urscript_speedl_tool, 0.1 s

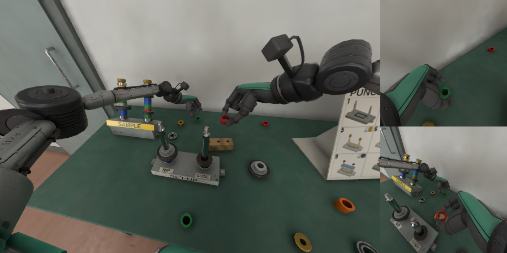R 98 230 287, -49 87 -5, -11 -1 99, 15, tips 15 26 124, 15 66 126, 7 45 63, -10 43 56, -22 42 51. L 25 399 527, 43 87 -26, -52 0 -86, 29, tips 16 -16 125, 15 -77 125, 6 -43 74, -10 -40 66, -22 -39 59. Base. Head 13 33. Camera 444, -3 67 74, 100 4 0

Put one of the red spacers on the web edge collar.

speedl(in_tool([0.110, -0.092, -0.028, 0.09, 0.00, -0.05]), a=5) # right
rq_move(255) # right
set_thumb([0.000, 0.000, 0.000]) # right
set_index([0.000, 0.000, 0.000]) # right
set_middle([0.000, 0.000, 0.000]) # right
set_ring([0.000, 0.000, 0.000]) # right
set_little([0.000, 0.000, 0.000]) # right
speedl(in_tool([0.000, 0.000, 0.000, 0.00, 0.00, 0.00]), a=5) # left
rq_move(177) # left
set_thumb([0.000, 0.000, 0.000]) # left
set_index([0.000, 0.000, 0.000]) # left
set_middle([0.000, 0.000, 0.000]) # left
set_ring([0.000, 0.000, 0.000]) # left
set_little([0.000, 0.000, 0.000]) # left
set_base([0.000, 0.000, 0.00])
set_head([0.00, 0.00])
